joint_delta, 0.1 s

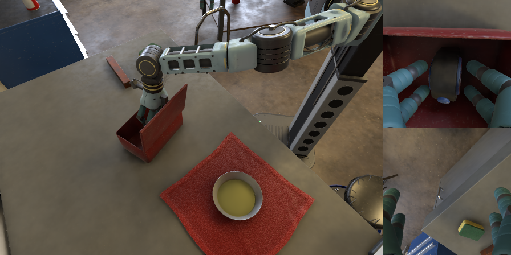R joints 101 13 -82 74 -83 103 152, 505 -23 229, 0 0 -100, 0 100 0, 112, tips 19 -66 131, 19 66 131, -19 66 131, -19 -66 131. L joints 93 44 -108 44 -86 76 -112, 605 480 61, 7 16 -98, -38 -91 -18, 46, tips 19 31 131, 19 -32 131, -19 -31 131, -19 31 131. Torso joints 735. Camera 371 906 676, 14 -55 -82, -98 -20 -4

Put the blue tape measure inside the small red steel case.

R500501500501500500500500 L553520502550490548523501t500501500i500500500m500500500r500500500
